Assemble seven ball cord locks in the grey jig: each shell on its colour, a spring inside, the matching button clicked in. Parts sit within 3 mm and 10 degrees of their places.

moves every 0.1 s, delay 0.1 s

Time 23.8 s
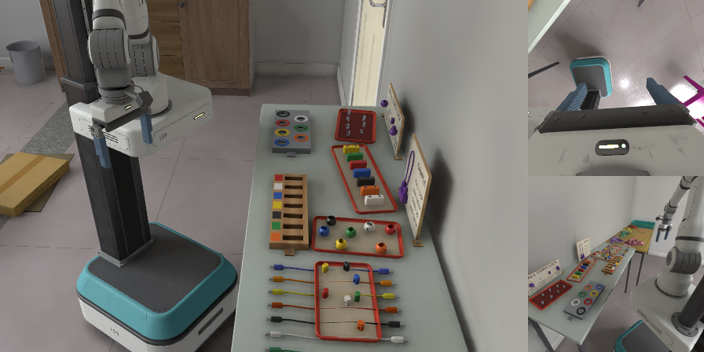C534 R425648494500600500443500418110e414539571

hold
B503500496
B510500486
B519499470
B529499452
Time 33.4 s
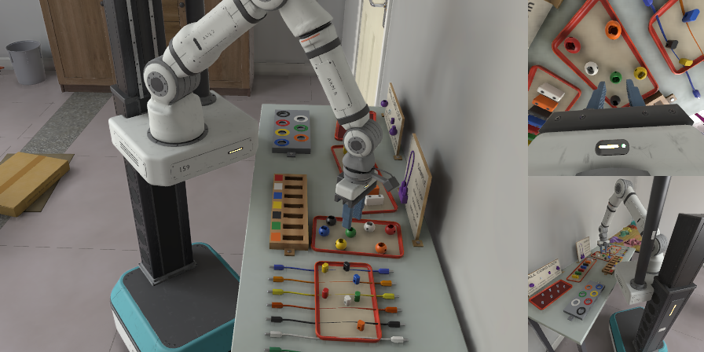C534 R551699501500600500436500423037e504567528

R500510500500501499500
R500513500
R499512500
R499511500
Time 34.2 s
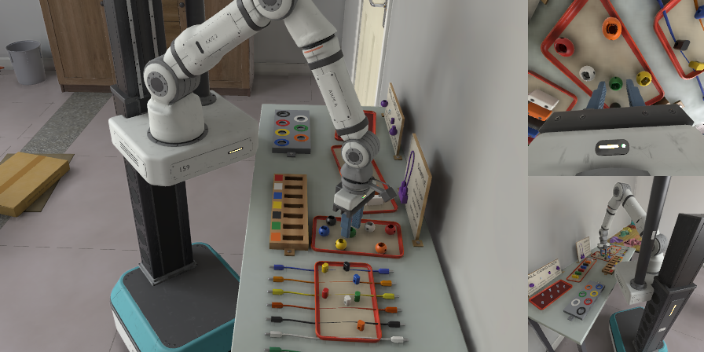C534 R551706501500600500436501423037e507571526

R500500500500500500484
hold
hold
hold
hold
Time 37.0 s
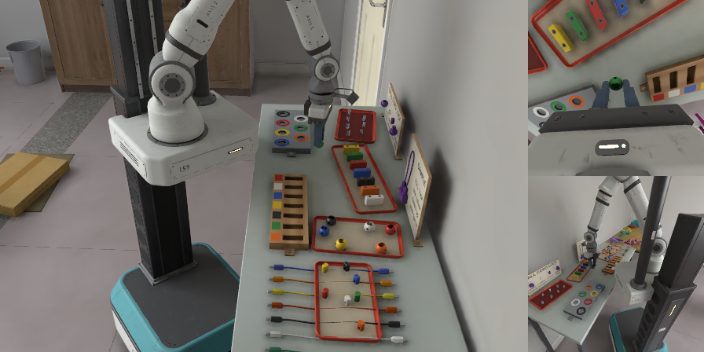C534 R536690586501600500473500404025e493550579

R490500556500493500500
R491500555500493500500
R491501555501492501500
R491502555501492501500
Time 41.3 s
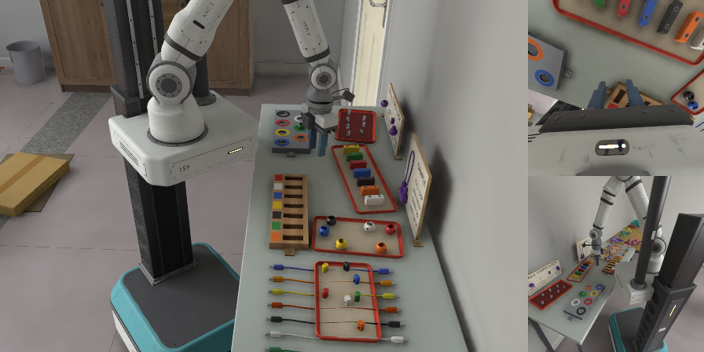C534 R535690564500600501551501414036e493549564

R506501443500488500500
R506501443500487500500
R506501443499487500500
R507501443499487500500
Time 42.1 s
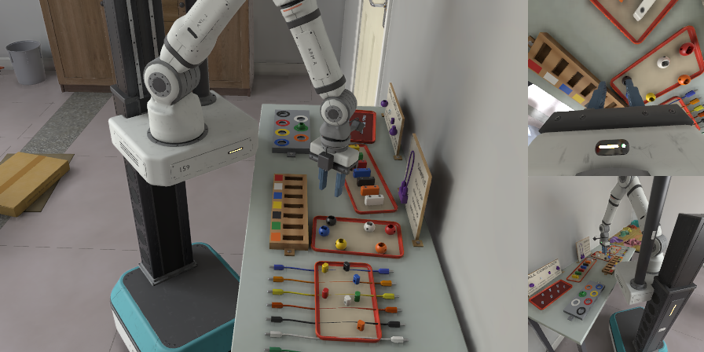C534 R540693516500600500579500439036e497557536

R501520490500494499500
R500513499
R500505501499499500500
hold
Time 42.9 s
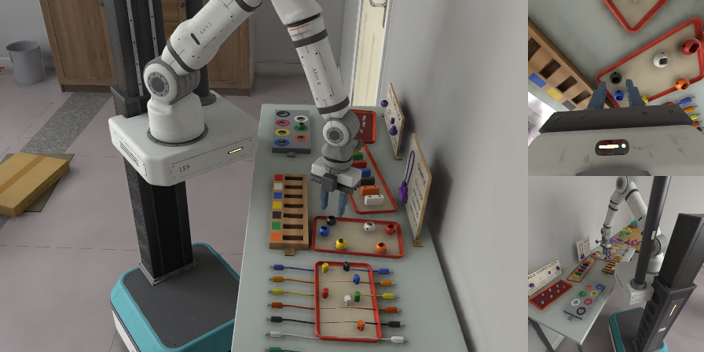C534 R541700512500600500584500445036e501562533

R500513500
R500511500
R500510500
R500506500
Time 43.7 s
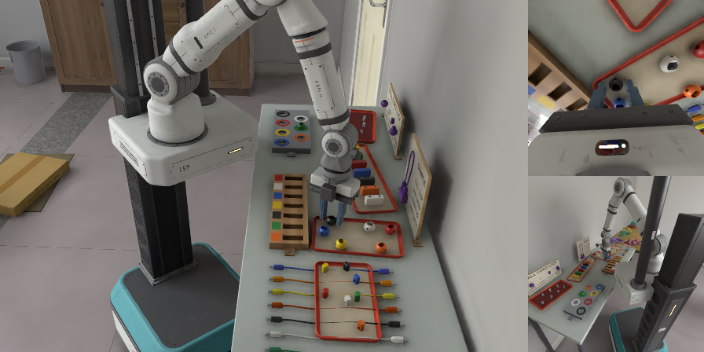C534 R541707512500600500584500445036e505566531

hold
hold
hold
hold
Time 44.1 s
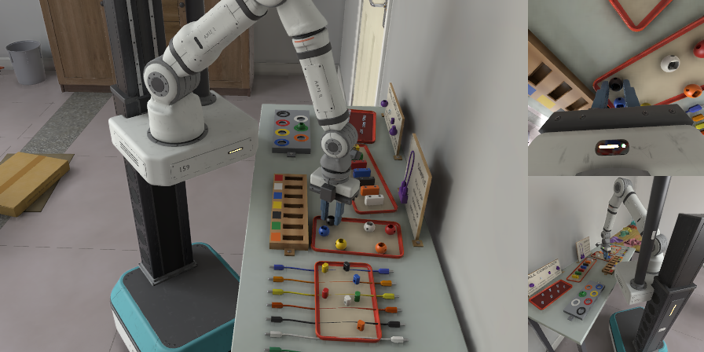C534 R541707512500600500584500445026e505566531

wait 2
R500490500500501500500
R500478502500502500500
R498466511500505500500
R496462523500508500500
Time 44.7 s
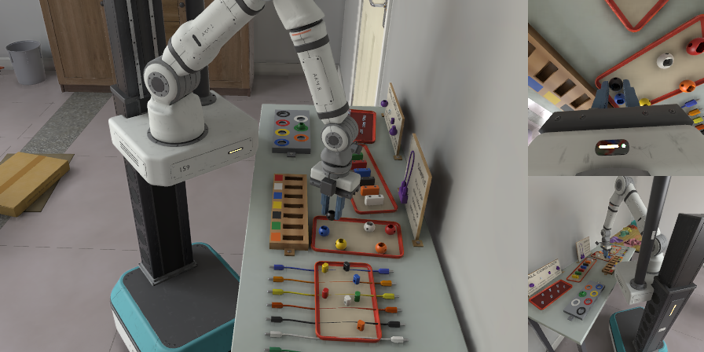C534 R540699514500600500582500442026e500560534

R494470539500510500500
R492483550500510500500
R491494556500511500500
R490498557501511500500
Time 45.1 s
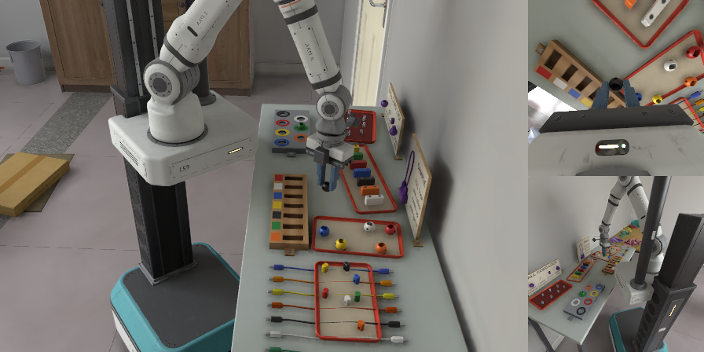C534 R537691532500600499572499431026e494552547

R490500558501511500500
R490500557501510500500
R490501558501510500500
R490500558501511500500
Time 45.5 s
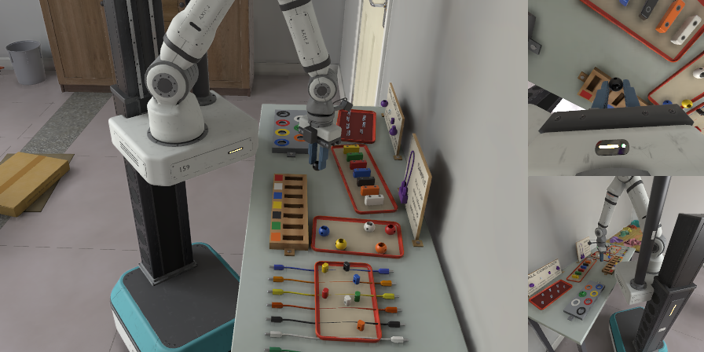C534 R532691556500600500561500421026e493549560

R490500558500511500500
R490500557500511500500
R490500558501511500500
R491500558501511500500
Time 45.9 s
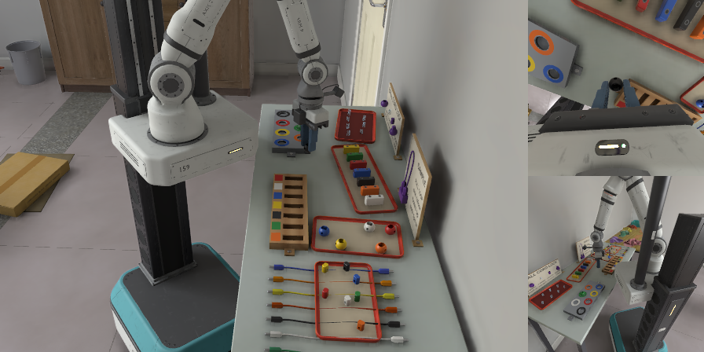C534 R528691579500600499548499412026e490548574

R491500558501511500500
R490501558501511500500
R490501558501511500500
R490501558500510500500
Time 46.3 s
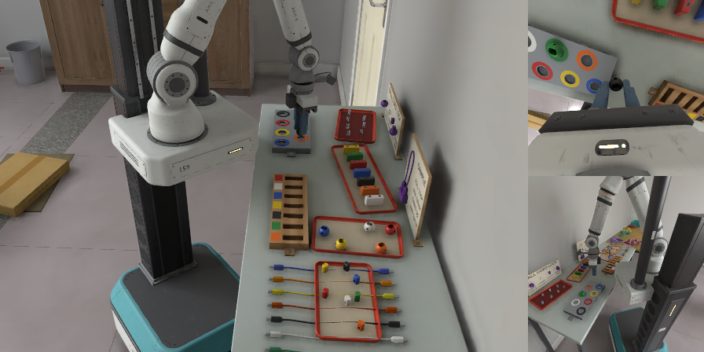C534 R523691603501600500533499406026e488549587

R491500558500510500500
R491500558501511500500
R490500558501511500500
R490501559501511500500
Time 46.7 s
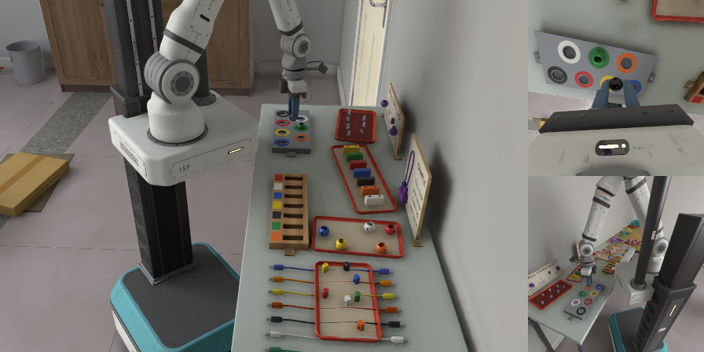C534 R519691624501600499520499402026e485550597

R491502559501511500500
R491506557501511500500
R492513551501510501500
R493521543501510500500
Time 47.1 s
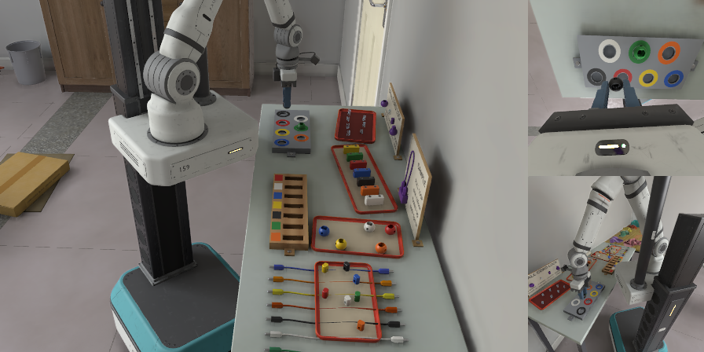C534 R515692647501600500505500400026e482555610

R496525525500508500500
R498523509500505500500
R501514500
R501505499
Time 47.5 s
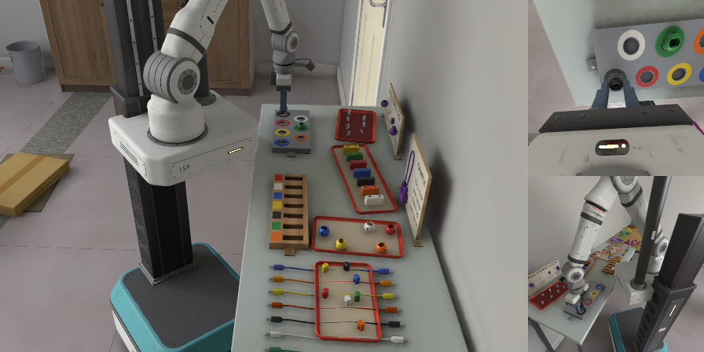C534 R513701656500600499495499400026e484563620

hold
hold
R500504501500502500500
R500509501500503500500
R500511501
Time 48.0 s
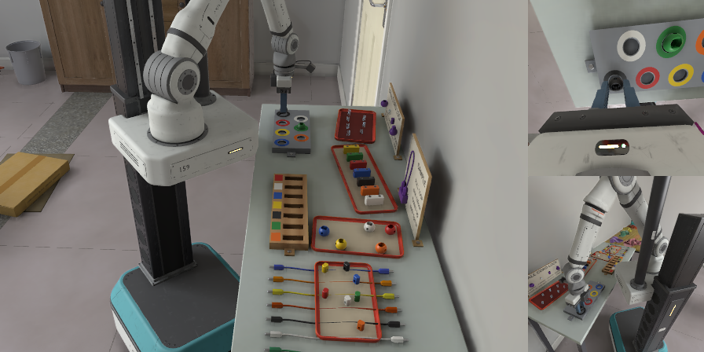C534 R513703656500600500493500400026e485565622

R501510500500501500511
hold
R500505500500500500500
R500504500
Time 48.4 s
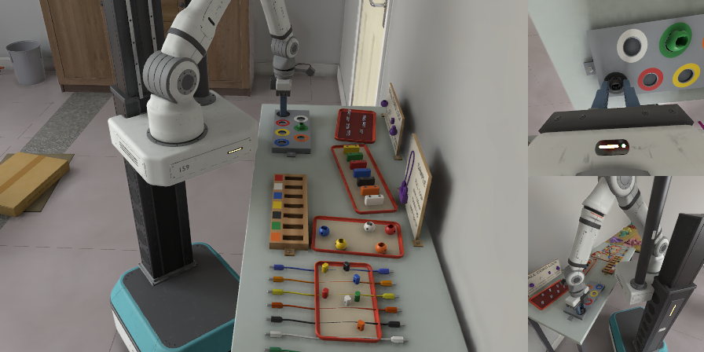C534 R514706656500600500492500400034e486567623

hold
hold
hold
R501490500
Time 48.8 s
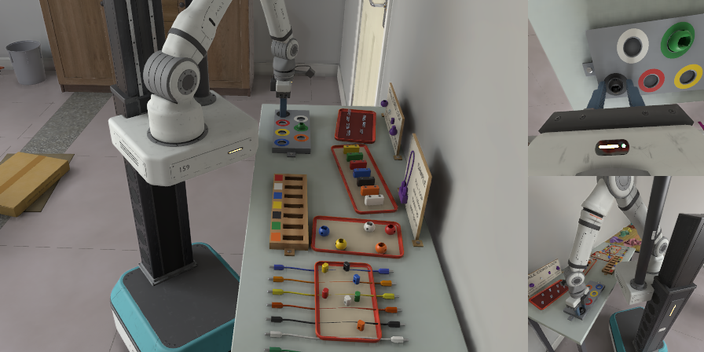C534 R514706656500600500492500400037e486566623

R501479498
R502468488500499500500
R504464475500498500500
R508472461500498500500
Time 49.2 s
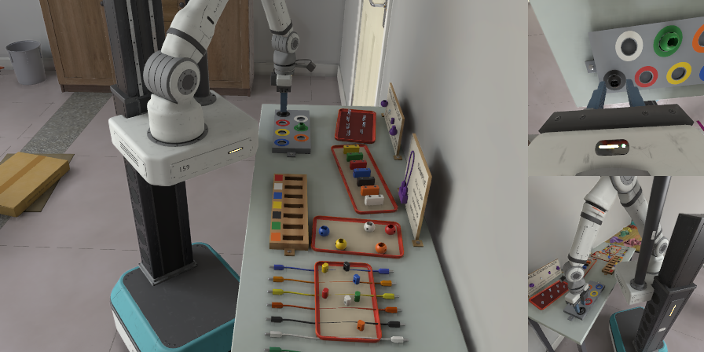C534 R514697653500600500493500400037e483558615

R509484450500498500500
R510494445
R510498444500498500500
R509500444
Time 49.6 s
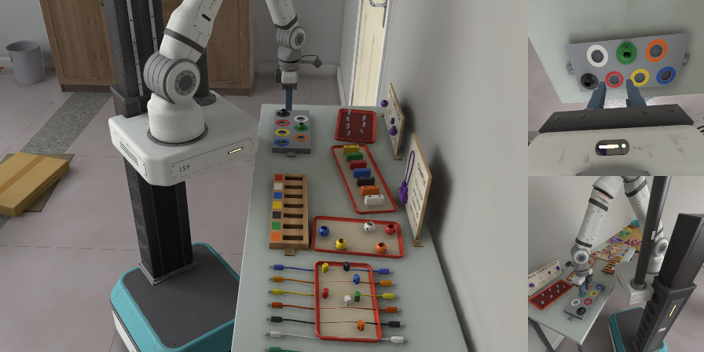C534 R518691633500600500496500400037e484552601

R510500444500498500500
R510500444499498500500
R510500443499498500500
R510500443499498500500
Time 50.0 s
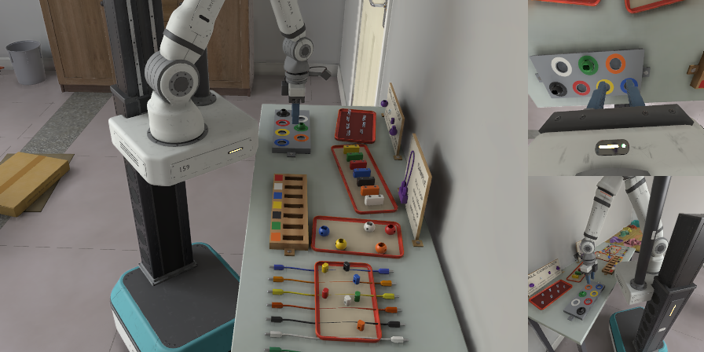C534 R522691610500600500499500400037e487549589

R510500443500498500500
R510500443500498500500
R510500444499498500500
R510500444499498500500
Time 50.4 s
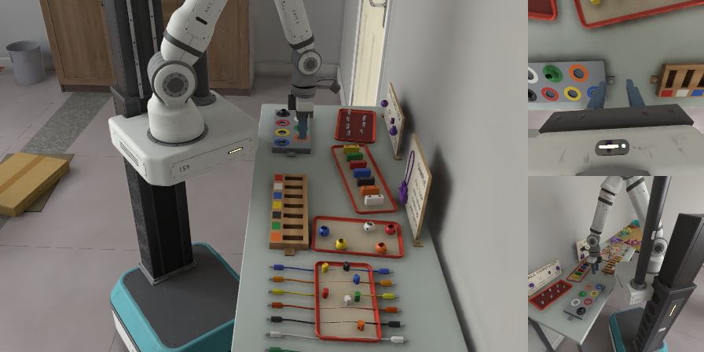C534 R526691586500600501502501400037e490548575

R510500443499498500500
R510501443499498500500
R510501443499498500500
R510500443
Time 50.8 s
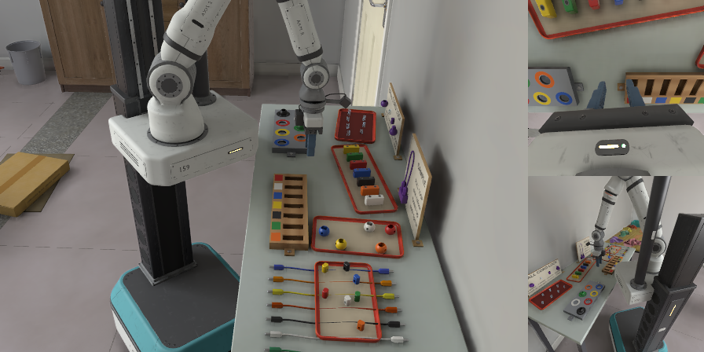C534 R531691563500600500505500400037e492549562

R511500443500498500500
R511500443
R511501443499498500500
R510501443499498500500
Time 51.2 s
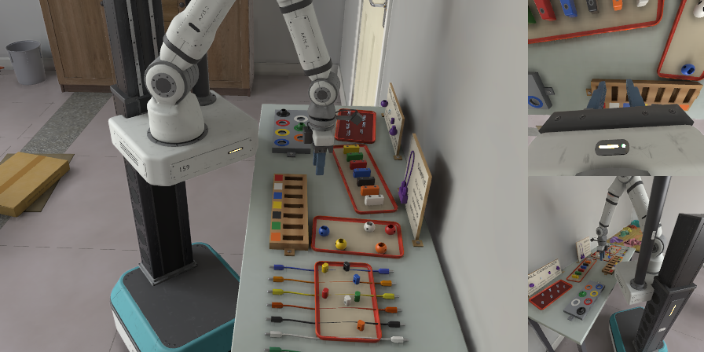C534 R535691540500600501507501400037e494551549

R510500443499498500500
R510500443499498500500
R510500443499498500500
R510502444500498500500
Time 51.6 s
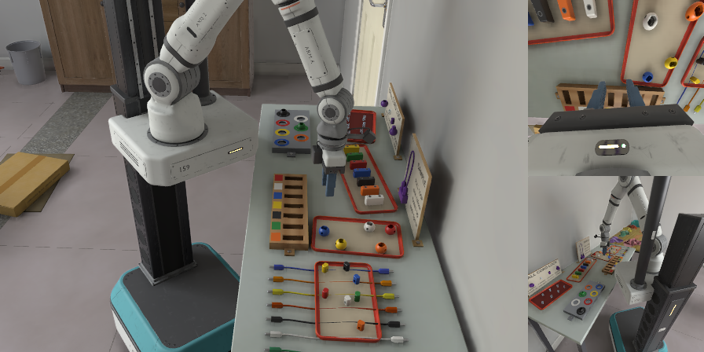C534 R539691516500600500510500401037e495556536

R510504445
R509511449499498500500
R508517457
R505522475
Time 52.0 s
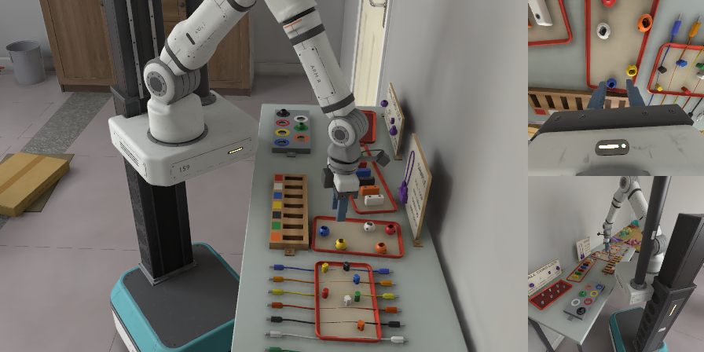C534 R543694494500600500513500401037e498563524

R502521491500499500500
R500513500
hold
hold
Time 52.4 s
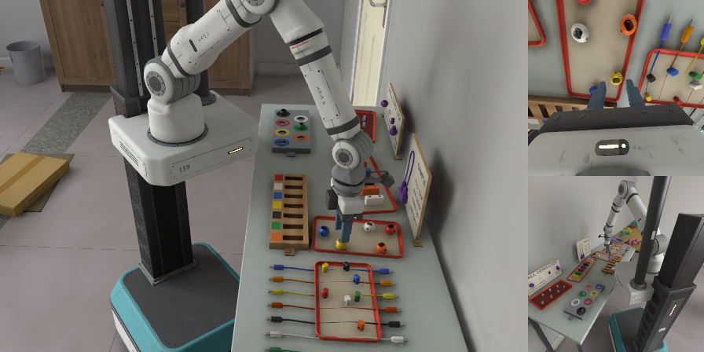C534 R544701490500600501514501401037e500568521

hold
R500505500500501499500
R500510500500502499500
R500512500
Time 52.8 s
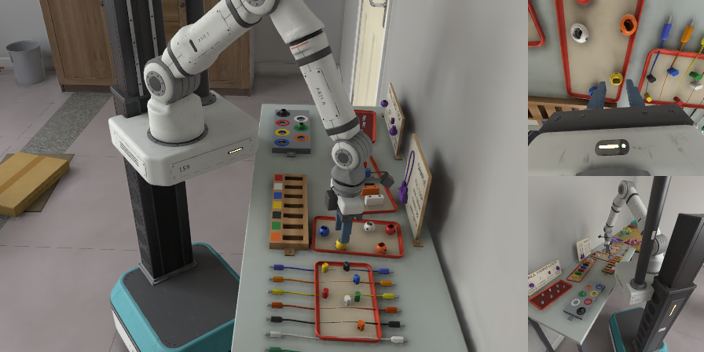C534 R544701490500600500514500401037e501568521

R500511500
R500510500
R500509500
R500506500
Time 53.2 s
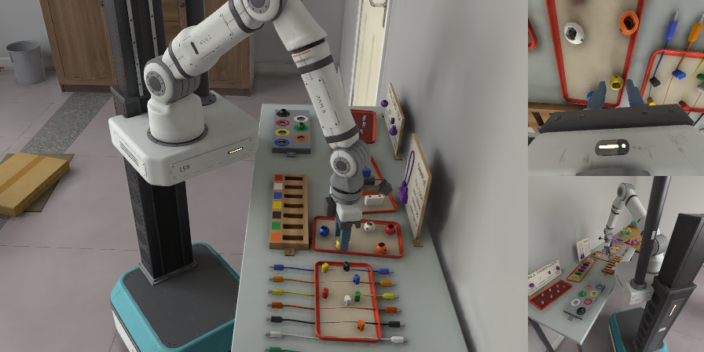C534 R544706490500600500512500401037e503571519

hold
hold
R500500500500500500484
hold
